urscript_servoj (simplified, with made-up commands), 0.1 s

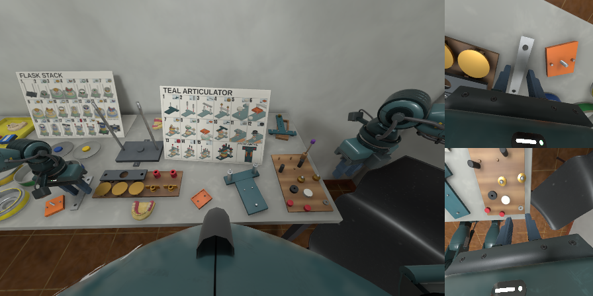R joints 95 80 -100 121 -91 86 -150, 363 -353 152, 0 0 -100, 18 -98 0, 27. L joints 82 76 -110 87 -90 62 17, 406 488 13, 0 0 -100, -9 100 0, 35. Torso joints 405. Base. Head -2 47. Camera 109 -2 533, 69 -2 -73, -3 -100 0
right: servoj([1.6611, 1.4001, -1.7392, 2.1036, -1.5958, 1.4941, -2.6154])
right: rq_move(193)
left: servoj([1.4348, 1.3205, -1.9227, 1.5205, -1.5759, 1.0893, 0.2996])
left: rq_move(174)
set_torso([0.405])
set_base([0.000, 0.000, 0.0000])
set_head([-0.0299, 0.8146])

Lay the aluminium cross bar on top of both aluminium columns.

left: servoj([1.4382, 1.3212, -1.9234, 1.5280, -1.5885, 1.0936, 0.3114])
left: rq_move(255)
set_base([0.000, 0.000, -0.0001])
